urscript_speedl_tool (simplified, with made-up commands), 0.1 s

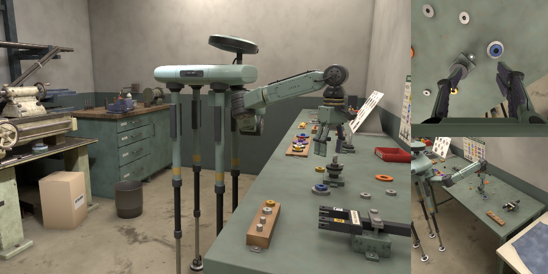R 417 247 988, -1 100 0, -91 -1 -41, 72. Base. Camera 1241, 0 20 98, 100 0 0

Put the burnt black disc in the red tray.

speedl(in_tool([-0.082, -0.173, 0.022, 0.00, 0.00, 0.00]), a=5)
rq_move(103)
set_base([0.000, 0.000, 0.00])
